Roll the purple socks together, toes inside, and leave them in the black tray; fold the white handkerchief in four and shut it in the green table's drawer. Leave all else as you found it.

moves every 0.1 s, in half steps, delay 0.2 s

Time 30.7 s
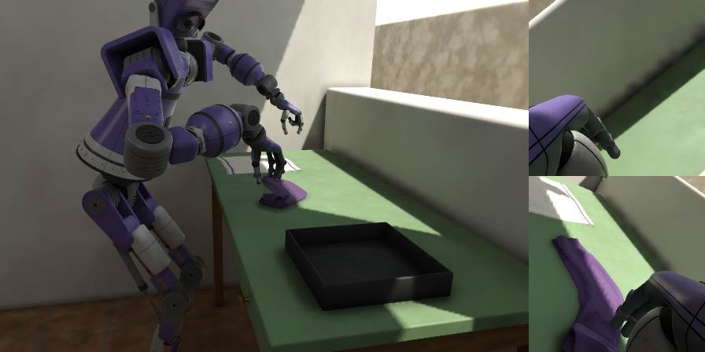C516 R501583540505600506563492578044t515517625i521576625m504576625r487577622e437546462 L531573684503600500401503488023t515480624i515427625m506457574r490459566e443487699

R510528511513500491500
R517558523525500482500
R520574526529502476500
R519570523524502477500
R514562518516502488500
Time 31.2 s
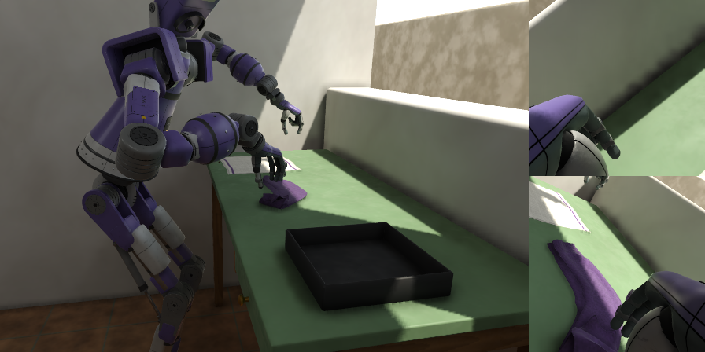C516 R504590544513598517561478576045t515517625i521576625m504576625r487577622e431550463 L531573684503600500401503488023t515480624i515427625m506457574r490459566e443487699

R507554512
R505534505500500498500
Rt500503500i500498500m500497500r500497500
R501504502495500503500t500505500m500499500
R503504503492500508500t501511498i500495499m500497499r500494500
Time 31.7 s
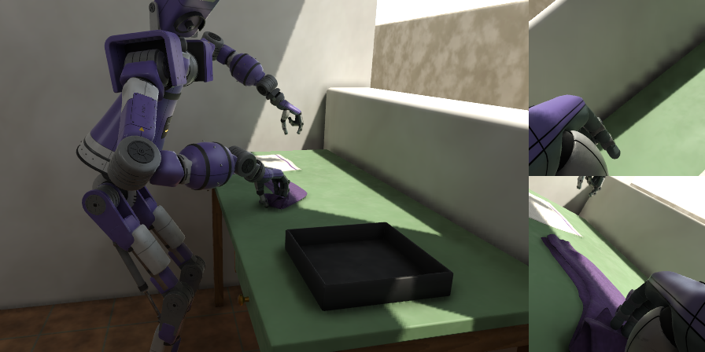C516 R507602547521594526560466573044t515517624i521576625m504576625r487577622e429555467 L531573684503600500401503488023t515480624i515427625m506457574r490459566e443487699

R503502505489500510500t501516497i500492499m500496499r500495500
R503498503489500510500t502521495i500489498m500493498r500495500
R503498503490500508500i500491499m500494499
R503498503490500508500t501511497i500492499m500494499r500496500
R503500505489500510500t500506499i500494499m500495500r500495500
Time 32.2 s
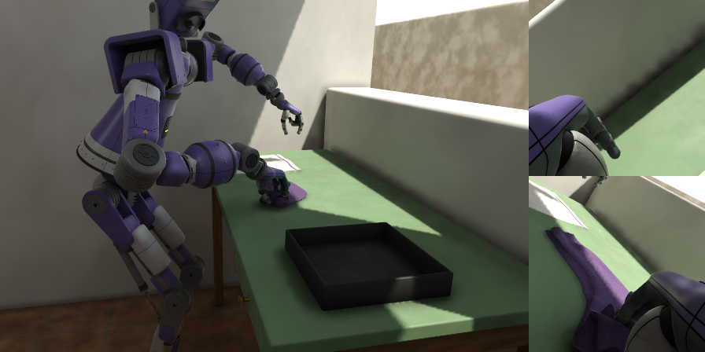C516 R507602548516597520561475575020t516534622i521567624m504571624r487570622e432557469 L531573684503600500401503488023t515480624i515427625m506457574r490459566e443487699

R503500505489500510500t500505499i500494499m500495500r500495500
R503500503489500510500t500506499i499494499m500496500r500495500
R501500502487500509500t501507498i499493499m500496500r500496500
R503498503488500507500t501508497i500492498m500496499r500496500
R503498505490500508500t501509496i500491497m500496499r500496500
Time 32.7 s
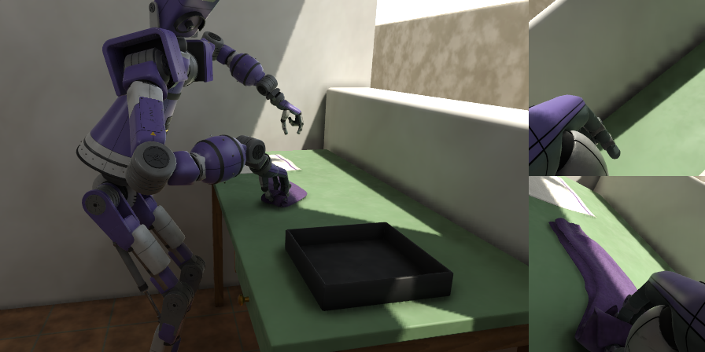C516 R507602548508599510563487577004t516543620i521561624m504563624r487564622e437559471 L531573684503600501401503488023t515480624i515427625m506457574r490459566e443487699

R503500503489500510500m500496499
R503500503490500508500t501510496
R501500502493500504500
Ri500491497m500497499r500499500
R500500500t501511496
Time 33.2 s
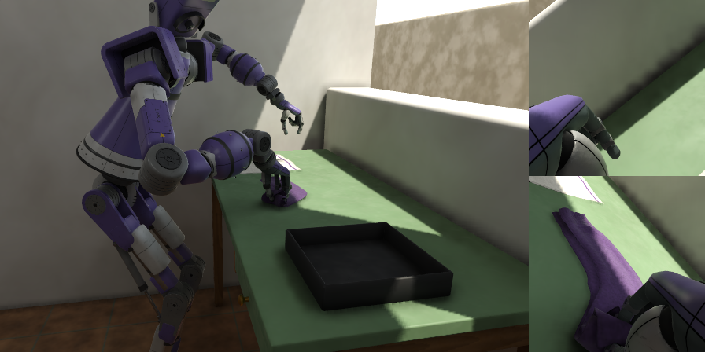C516 R508602549501600500563500577002t516543621i521560624m504559624r487558622e443561475 L531573684503600501401503488023t515480624i515427625m506457574r490459566e443487699

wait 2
Ri499490497m500497499r500499500
R501494502
R511466515500500502500m500496499
R521440530497498505500t500512495
R526444536484496512500r500499500
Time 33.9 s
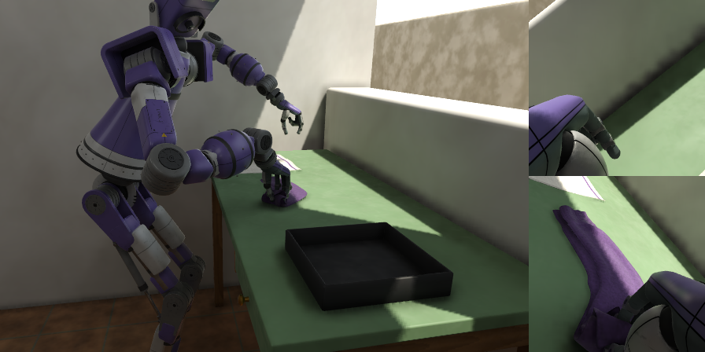C516 R508602549500600499563500577002t517543621i521560625m504559624r487557622e444561475 L531573684503600500401503488023t515480624i515427625m506457574r490459566e443487699

R523470531474494520500i499489497
R518490525469494523500t501512495
R516496525467494523500
R516500525467494523500t501513495i500489496m500496499r500499500
R518502525467494523500
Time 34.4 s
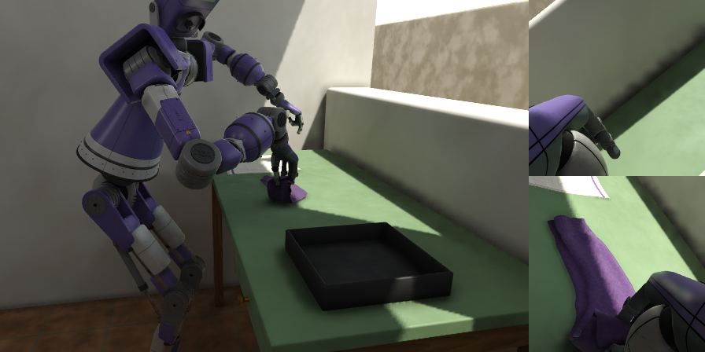C516 R513592555488598484559520578001t516542622i520560625m504558624r487556622e463560486 L531573684503600501401503488023t515480624i515427625m506457574r490459566e443487699

R520510526469494523500t501514495
R520518528469496523500
R520532528472498522500t501515494i499489496m501496498r500499500
R520540528475500518500t501513495m501496499e538480568
R513528520483500510500t500511496i500491497e528478542
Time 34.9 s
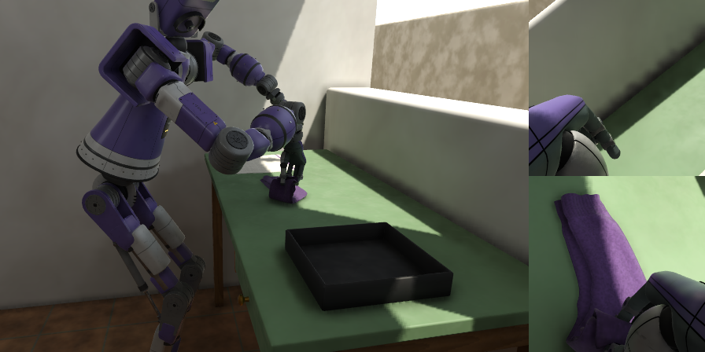C516 R517594561468583455547555569001t516542623i521559625m504557624r487555622e482554509 L531573684503600501401503488023t515480624i515427625m506457574r490459566e443487699

R508510510t500510496m500497499e517480515
R505500505t500506497i500494498m500499499r500501500e508486500
R503500503t499498500i499499500m500502500r500505500e507488498
R503498505t499489502i500504501m500507501r500509500e509488498
R504498507t499491502i500503501m500504501r500506500e508488500
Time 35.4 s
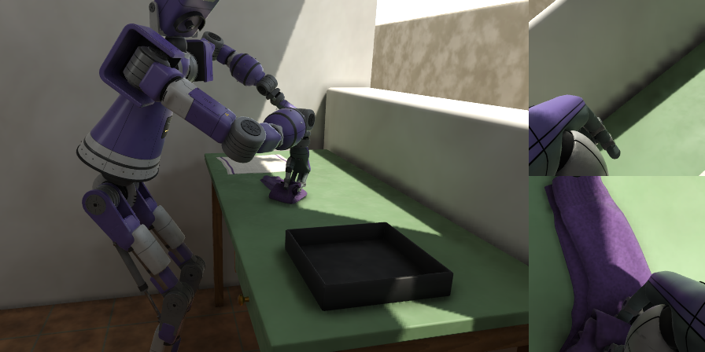C516 R520599565463576446543565563002t516541623i521559625m504557624r487555622e487550514 L531573684503600501401503488023t515480624i515427625m506457574r490459566e443487699

R508496510t499487501i500507500m500507501r500508500e508490508
R509494515t499496500i500502500m500501500r500502500
R510490517t500494500i500506500m500506500r500506500
R511484515i500504500
R508462510e518468503
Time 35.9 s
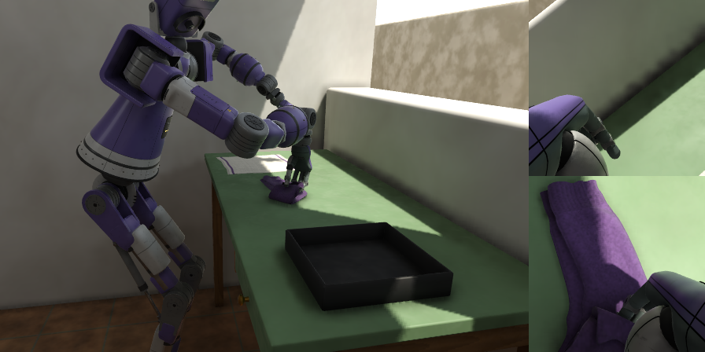C516 R521598568463576447543565563021t515528624i521565626m504564625r487565622e489547517 L531573684503600501401503488023t515480624i515427625m506457574r490459566e443487699

R501446502502500499500t500499500m500501500e523454483
R493454486513500491500t500494500i500506500m500506500r500506500e505470448
R482476473522502485500t500489500i500511500m500511500r500511500
R476484465528502480500t500484500i500515500m500515500r500516500
R474488464530502479500m500511500
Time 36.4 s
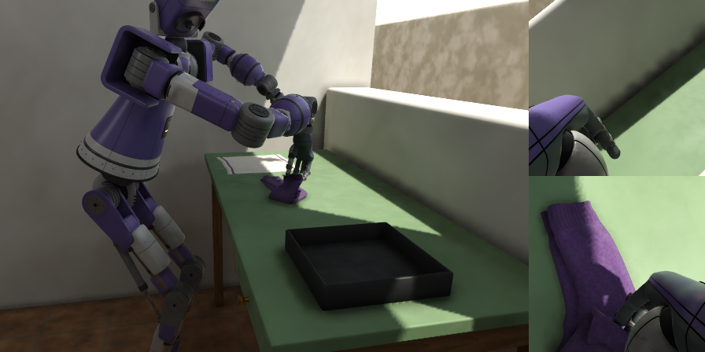C516 R522589569465579449544562565031t515524624i521570626m504570625r487570622e492541513 L531573684503600500401503488023t515480624i515427625m506457574r490459566e443487699

R476488465530502479500
R476490465530502481500
R476490465530502481500i500501500
R476490465530502481500
R476490465530502479500
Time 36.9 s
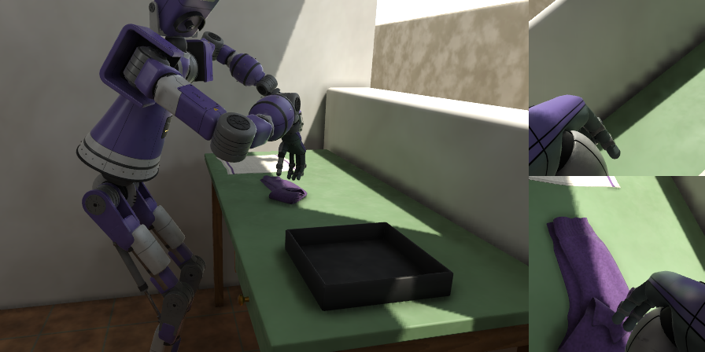C516 R516586560483595475555530578061t515508625i521585626m504585625r487586622e476546486 L531573684503600500401503488023t515480624i515427625m506457574r490459566e443487699

R476490465530502479500
R476490467530502481500
R477492467528502480500
R485496480518500488500
R494498492
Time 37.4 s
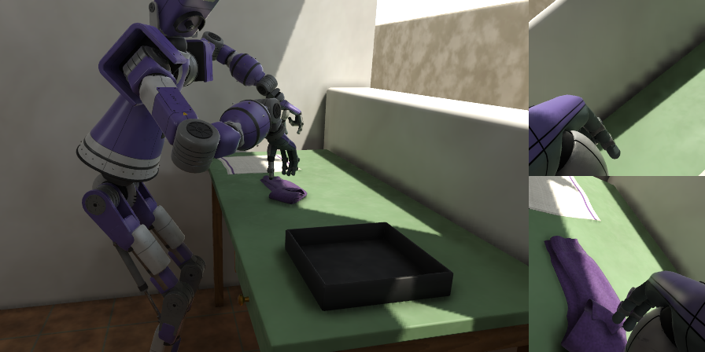C516 R511583553499600499559501581062t515508624i521585626m504585625r487586622e459546471 L531573684503600500401503488023t515480624i515427625m506457574r490459566e443487699

hold
hold
R514526518513504491500t500497500i500503500m500503500r500503500
R526552536526504480500
R530568545529504476500t500494500i500506500m500507500r500506500
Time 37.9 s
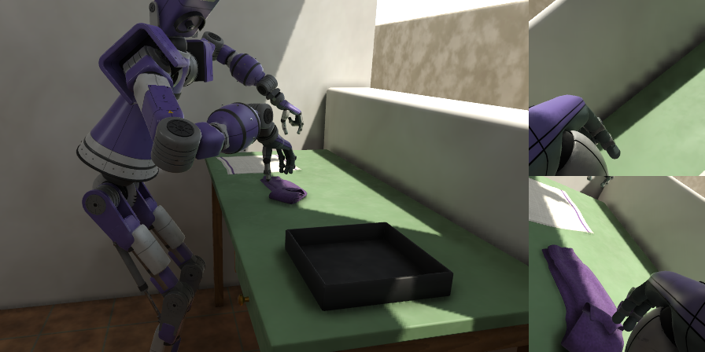C516 R509583550505600507559492580062t515508624i521585626m504585625r487586622e452545466 L531573684503600500401503488023t515480624i515427625m506457574r490459566e443487699

R529566540526504478500t500495500m500505500
R520560528516504488500
R511554515
R502530507
R500514502t500502500i500498500m500497500r500498500
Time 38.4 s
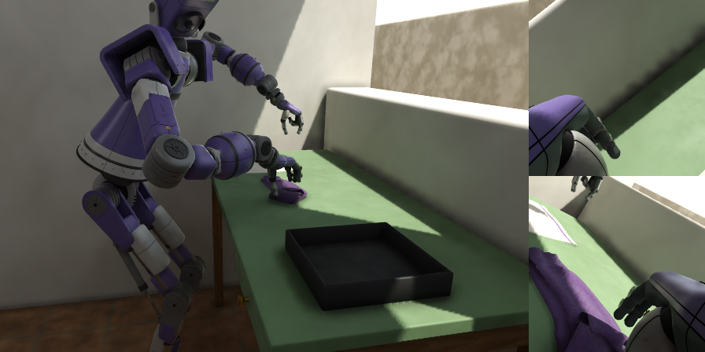C516 R516597560520594526559467574075t515502625i521592626m504592625r487592622e446556472 L531573684503600500401503488023t515480624i515427625m506457574r490459566e443487699

R500504500498500501500t500504500i500499500m500499500
R501502502497500503500t501510501i500496501m500497500r500495500
R503502503495500505500t501517500i500491500m500495500r500494500
R503500503495500505500t501516500i500491500
R502500500495500505500t501518497i500489499m500493499r500495500
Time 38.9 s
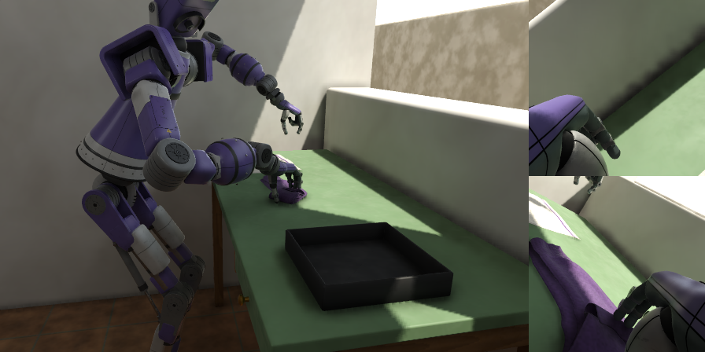C516 R517601561520595525559468574070t515505625i521590626m504590625r487590622e447558473 L531573684503600501401503488023t515480624i515427625m506457574r490459566e443487699

R501500502495500505500t501517496i500487498m500489498r500491500
R501500502495500505500t500512497i500489498m500489499r500489500
R501500502493500504500t500504499i500494499m500492500r500491500
R501500502495500505500t499496501i500500501m500497500r500496500
R501500502495500505500t499491502i500503501m500500501
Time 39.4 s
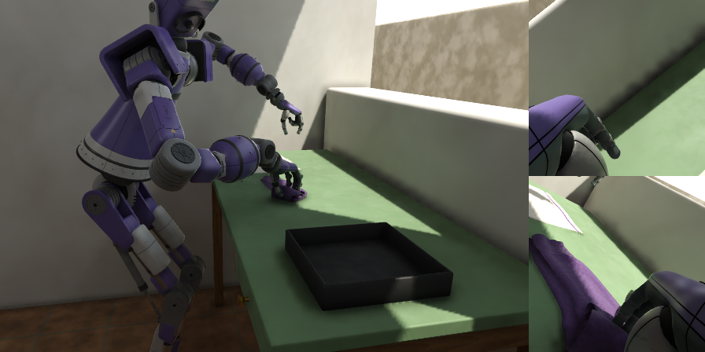C516 R517601561515597520560475576028t516531622i521571624m504577624r487578622e449558475 L531573684503600500401503488023t515480624i515427625m506457574r490459566e443487699

R502500500495500505500t499489502i500504501r500501499
R502500500493500504500t499494502i500500501m500499501r500499499
R501500502493500504500t500501500i500499500m500500501r500495500
R501500502495500505500t501510499i500495499m500498500
R501500502495500505500t501518496i500491498m500496499r500496500
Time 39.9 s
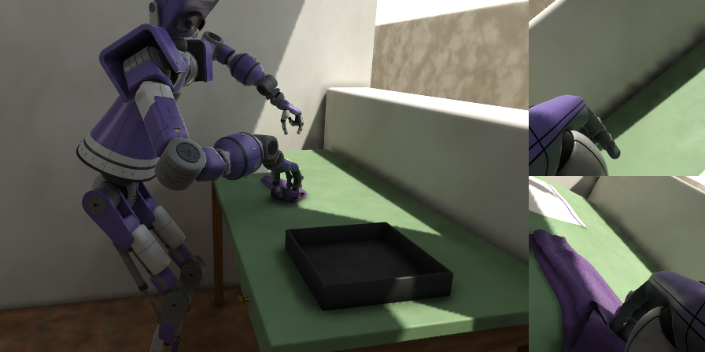C516 R518601561511598515561481577037t515521624i521573625m504574625r487574621e452558477 L531573684503600501401503488023t515480624i515427625m506457574r490459566e443487699

R501502502495500505500t501520495i500489498m500494498r500498500
R501500502495500505500t501515495i499490498m500494498r500497500
R501500502495500505500t501509497i499493498m500495499r500496500
R501500502493500504500t501507498i500493498m500495499r500496500
R501502502493500504500r500497500
